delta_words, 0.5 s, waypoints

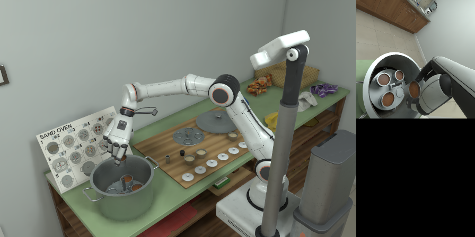R -274 887 1153, -24 97 5, -18 1 -98, 27, tips 22 33 176, 22 100 178, 9 64 88, -15 61 79, -31 59 72. Base. Camera 1110, -1 51 86, 100 2 0

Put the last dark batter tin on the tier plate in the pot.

R left 49 down 48 near 32 ccw 8 close 16t501510498i501489498m500500500r500501500l501499500 B500500500
